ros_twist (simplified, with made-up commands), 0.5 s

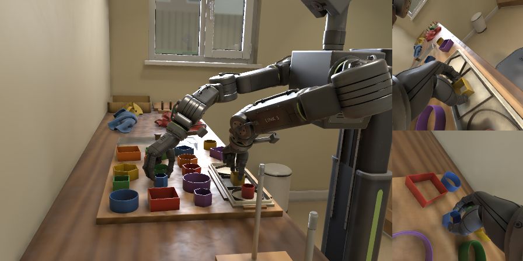R 605 147 59, 0 0 -100, 93 37 0, 30, tips 13 18 105, 20 61 105, 6 61 106, -8 34 51, -17 33 46. L 380 130 52, 0 0 -100, 0 100 0, 33, tips 13 -16 104, 20 -62 105, 6 -62 105, -9 -36 47, -18 -35 42. Base. Camera 653 1009 388, -16 -96 -22, -99 15 4

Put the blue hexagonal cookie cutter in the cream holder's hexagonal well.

right_twist: {linear: {x: -0.101, y: -0.104, z: 0.056}, angular: {x: -0.01, y: 0.01, z: 0.34}}
right_gripper: {position: 0.015}
right_thumb: {thumb_x: 0.000, thumb_y: 0.000, thumb_z: 0.000}
right_index: {index_x: 0.000, index_y: 0.000, index_z: 0.000}
right_middle: {middle_x: 0.000, middle_y: 0.000, middle_z: 0.000}
right_ring: {ring_x: -0.001, ring_y: 0.002, ring_z: -0.006}
right_little: {little_x: -0.001, little_y: 0.002, little_z: -0.005}
left_twist: {linear: {x: 0.004, y: 0.001, z: 0.060}, angular: {x: 0.00, y: 0.00, z: 0.00}}
left_gripper: {position: 0.043}
left_thumb: {thumb_x: 0.000, thumb_y: 0.012, thumb_z: 0.000}
left_index: {index_x: 0.000, index_y: -0.011, index_z: 0.000}
left_middle: {middle_x: 0.000, middle_y: -0.011, middle_z: 0.000}
left_ring: {ring_x: 0.000, ring_y: 0.003, ring_z: 0.010}
left_little: {little_x: -0.001, little_y: 0.002, little_z: 0.007}
cmd_vel: {linear: {x: 0.000, y: 0.000}, angular: {z: 0.000}}
